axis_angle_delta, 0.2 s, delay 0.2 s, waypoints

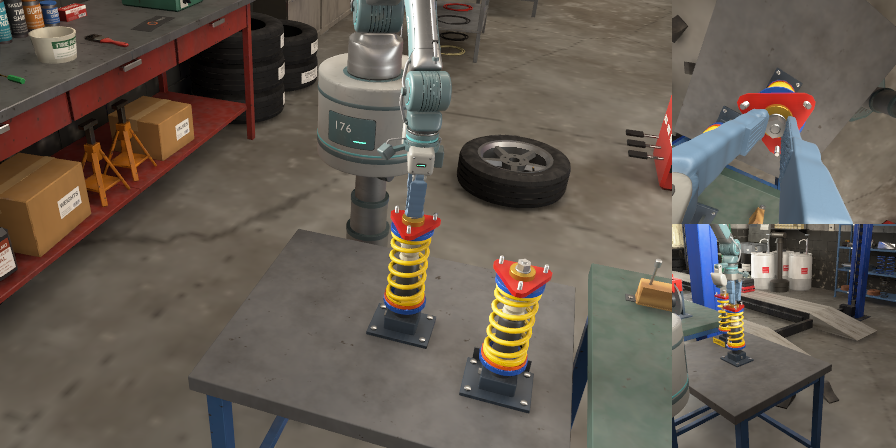R 543 344 316, -1 -1 -100, -91 -40 1, 21. Base. Camera 1631 728 972, -76 -39 -53, -48 88 3

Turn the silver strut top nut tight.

position: 0.1 0.7 0.0; rotation: 0.00 -0.01 -1.00 50.0; gripper: 1.3
base: -0.1 0.0 0.0
